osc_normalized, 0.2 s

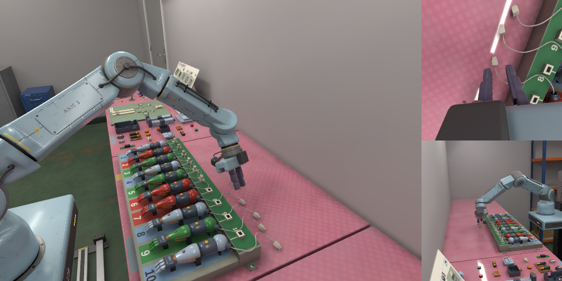R 671 50 35, 7 -52 -85, -84 -49 23, 23. Base. Camera 352 -501 492, 34 84 -44, 92 -39 -3

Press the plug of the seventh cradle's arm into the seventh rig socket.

[0.019, -0.030, -0.070, -0.063, -0.073, -0.065, 0.37, 0.000, 0.000, 0.000]
